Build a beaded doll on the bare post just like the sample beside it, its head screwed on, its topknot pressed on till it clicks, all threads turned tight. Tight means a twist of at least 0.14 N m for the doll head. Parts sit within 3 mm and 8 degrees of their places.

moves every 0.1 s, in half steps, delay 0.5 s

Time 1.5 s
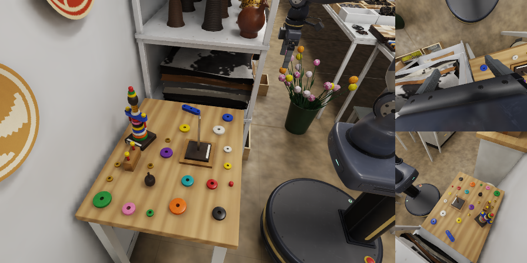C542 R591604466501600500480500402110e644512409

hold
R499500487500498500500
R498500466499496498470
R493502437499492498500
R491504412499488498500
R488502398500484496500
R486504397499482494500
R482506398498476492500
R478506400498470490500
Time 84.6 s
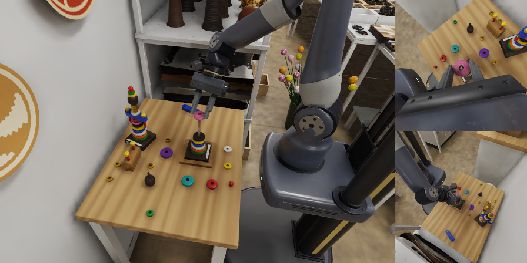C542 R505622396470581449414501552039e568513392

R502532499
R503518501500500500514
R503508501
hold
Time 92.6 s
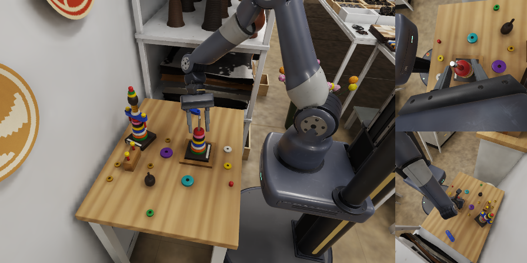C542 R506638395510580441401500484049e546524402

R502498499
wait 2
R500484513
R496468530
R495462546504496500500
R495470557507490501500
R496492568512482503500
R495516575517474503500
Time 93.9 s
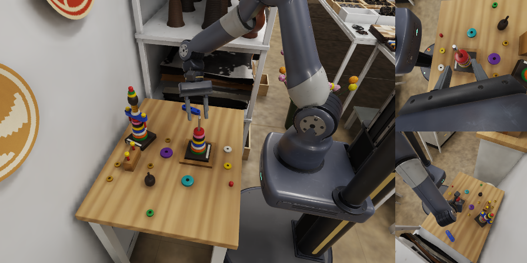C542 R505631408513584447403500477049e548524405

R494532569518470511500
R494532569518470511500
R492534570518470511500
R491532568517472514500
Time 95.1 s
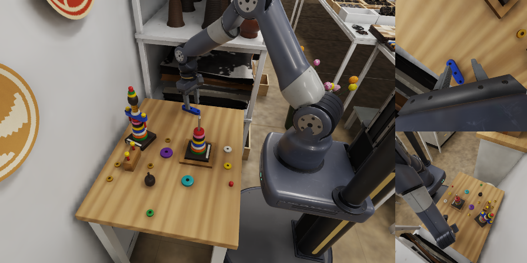C542 R499652455509599493439500421049e540536419

hold
hold
hold
R503512497
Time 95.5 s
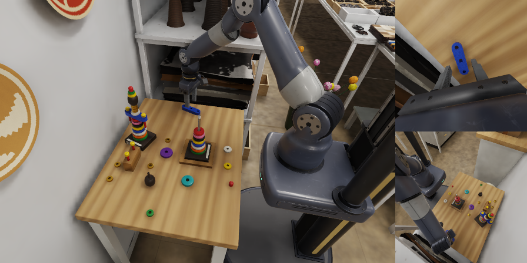C542 R497657465501600499451500413049e540539423

R504528494500502500494
R504534494500504500500
R505530496
R504526498501502502500
R502524499
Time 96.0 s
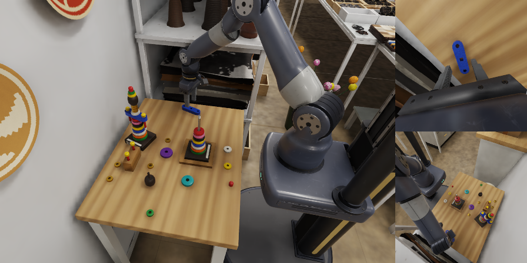C542 R498658464501600500451500413049e540539423

R502514499
hold
hold
R502498499500500500474
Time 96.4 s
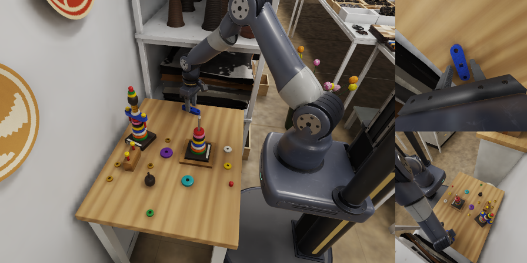C542 R498664464501600500449500414043e539542425

hold
hold
hold
hold
hold
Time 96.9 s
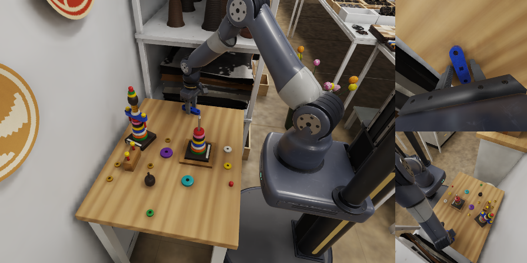C542 R498667464501600500449500414043e538544426

hold
hold
R501478497500502500500
R502454490500506500500
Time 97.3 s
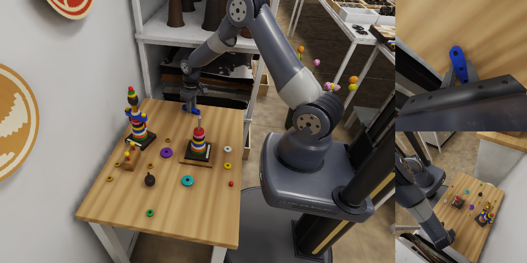C542 R498667464501600500449500414027e538544426

R504432470500514500500
R505418449500524500500
R508414437500532500500
R510418431498536501500
R511418427497536499500
R509420428499536498500
R508422430500538500500
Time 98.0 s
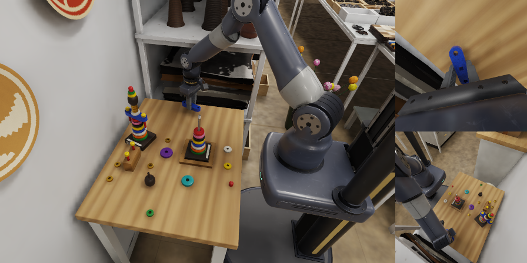C542 R499656459501600500442500419027e543534418

R510424430498538501500
R509432428498536501500
R510442430500536500500
R510454430500536500500
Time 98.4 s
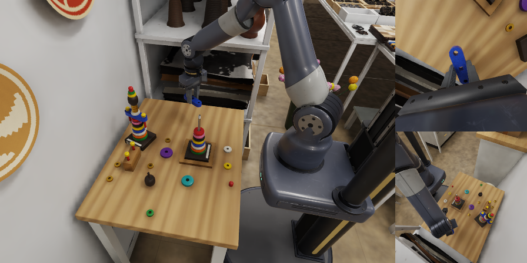C542 R500640446501600500425500434027e550524407

R510466430497536499500
R507476429497538499500
R508486430500538500500
R510494430500536500500
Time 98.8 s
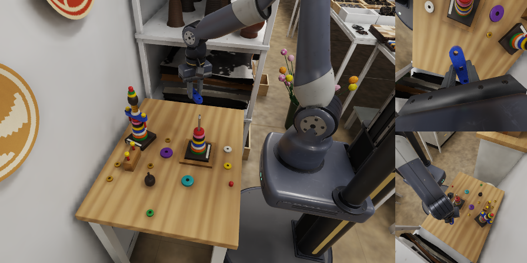C542 R502622428500600500408500461027e563514391

R508500430498536501500
R507506439498532501500
R508508455498524501500
R504504474500514500500
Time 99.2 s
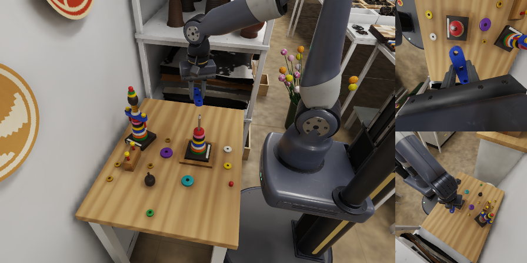C542 R504616415501600500401501485027e569512386

hold
hold
R501500502
hold
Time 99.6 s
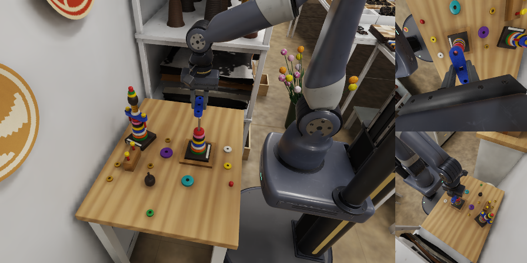C542 R506616399501600500401501514027e574511380

hold
R501502502
R501506502
R500508500
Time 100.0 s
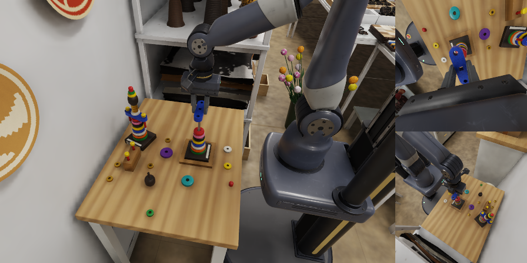C542 R506616397501600500402501518027e574511380

R500508500
R502510499
R503510501
R501506502
hold
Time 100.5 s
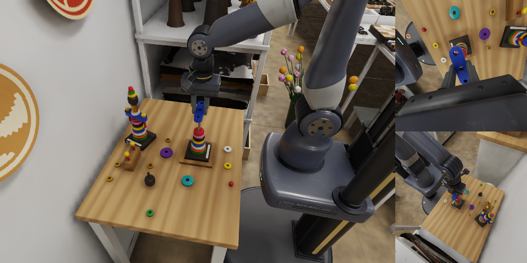C542 R506617397501600500402501518027e573511380

hold
hold
R500516500
R500534500
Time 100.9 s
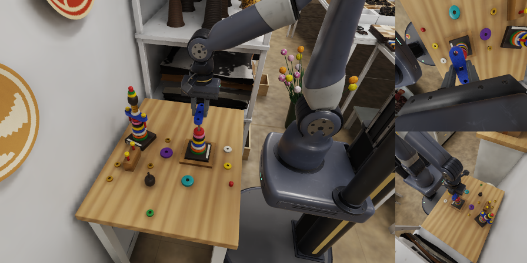C542 R506619397501600500402501518027e572511381

R502546499
R503550501
R501546502
R501538502
R500526500
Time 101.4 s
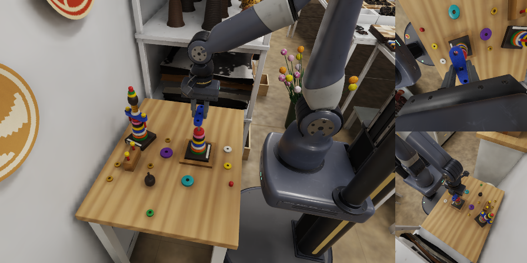C542 R506623397501600500402501518027e569512381

R502516499498498501513
R502506499
R501502502500500500500
hold
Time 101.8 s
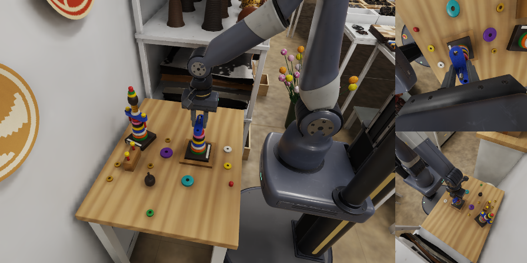C542 R506633397501600500402501518027e562513383

hold
hold
R502480504
R505462511
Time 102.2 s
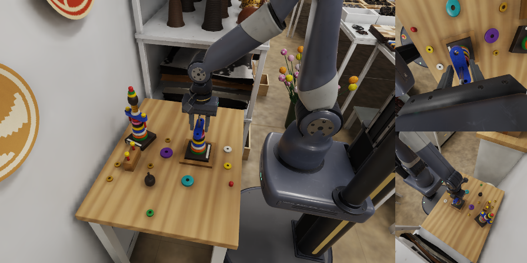C542 R506635397501600499401501517040e561514383

R512460527
R524468538500496500500
R552480527500488500500
R578494508500480500514
R590516499500476500500
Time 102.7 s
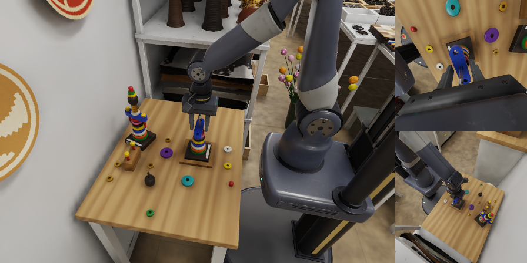C542 R506634397501600500401501517040e562514383

R588538495502474499500
R572564494502478499500
R550584495500482500500
R531594497499486498500
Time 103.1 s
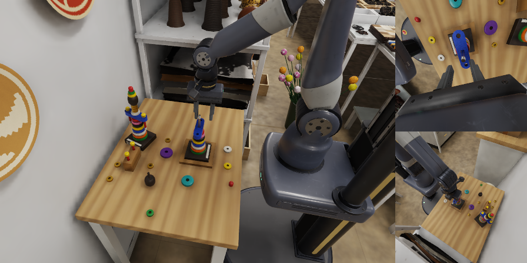C542 R512627403500600499401501513040e571511383

R517592499499490498500
R509576500500492500500
R504550500
R504524500500498500500
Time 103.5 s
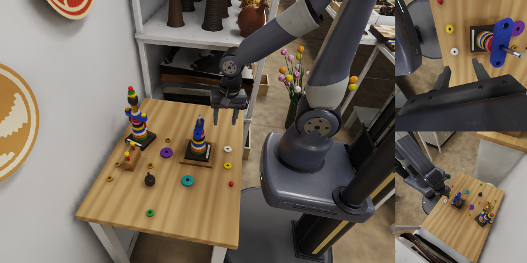C542 R531638402500600500400500493054e574511383

hold
hold
hold
R500512500
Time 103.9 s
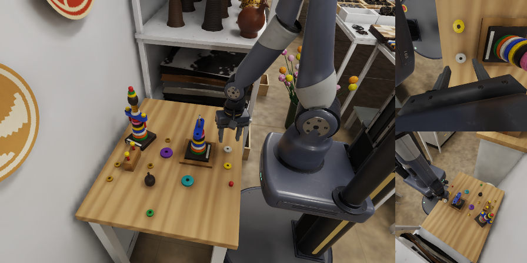C542 R535656401501600499401501485054e556517392

R500526500500500500493
R500530500
R500528500
R500526500
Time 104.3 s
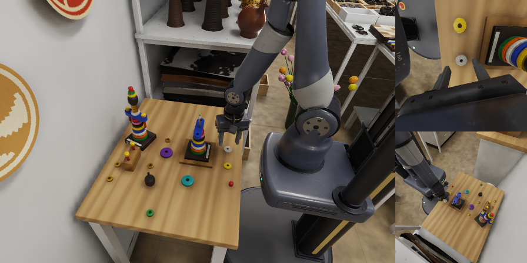C542 R535658401501600499401501485054e555517392

R501522502
R501512502
hold
hold
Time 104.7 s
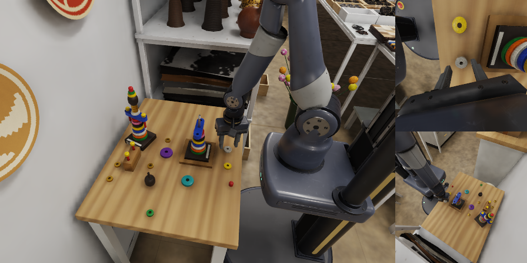C542 R535663401501600499401501485047e547522396

R502498499501500502474
hold
R500500500500500500500
R500500500
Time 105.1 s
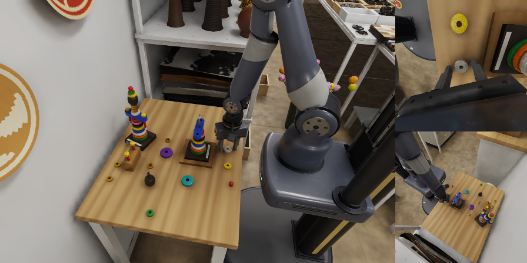C542 R535667401501600499401501485047e544524398

hold
hold
hold
hold
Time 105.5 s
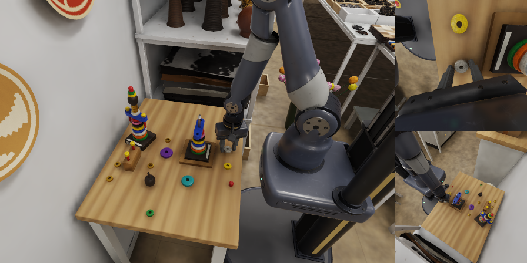C542 R535667401500600500401500485033e544524397

R510482502
R519462502
R522438501500496500500
R518418496500492500500
R500410485500486500500
R478408475500478500500
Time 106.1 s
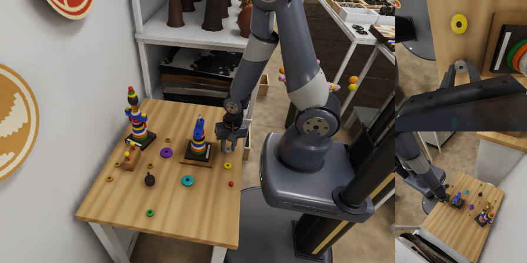C542 R536665401501600499401500485030e546523397

R464412470499474498500
R456416467499472498500
R446420469500468500500
R442426474500468500500
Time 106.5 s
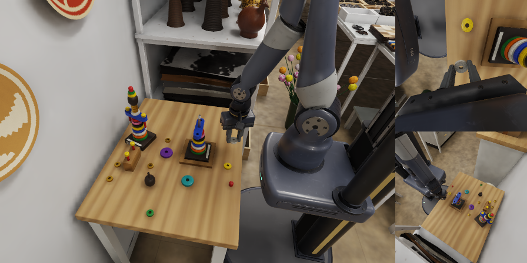C542 R538649400500600500402500479030e568512386

R438436484497468499500
R435448497498466501500
R432462511500464500500
R435474521500466500500
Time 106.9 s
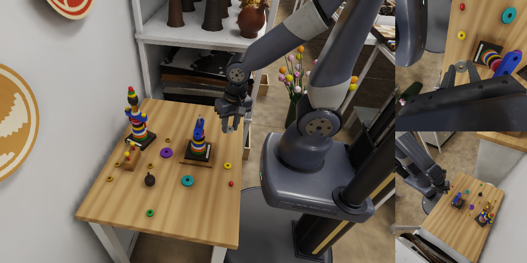C542 R529630393501600501409501458030e584509378

R444486526500472500500
R461494525500480500500
R480498514
R494500505
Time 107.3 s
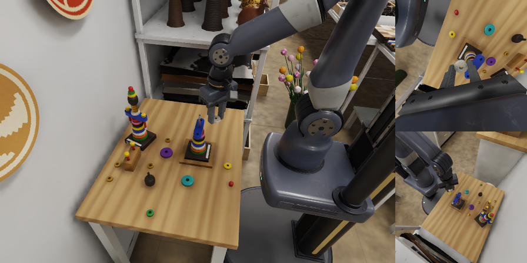C542 R517619392501600500421501439030e584509378

R500500500501500502500
hold
R503502501
R501510502
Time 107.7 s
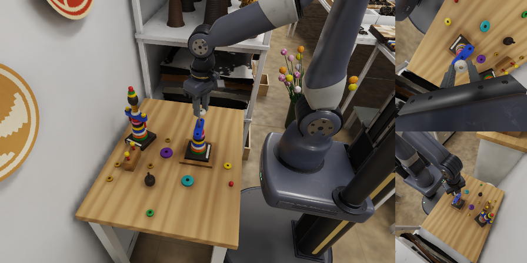C542 R506616397501600500434501425030e574511380

R500520500
R502530499
R503538501
R501546502
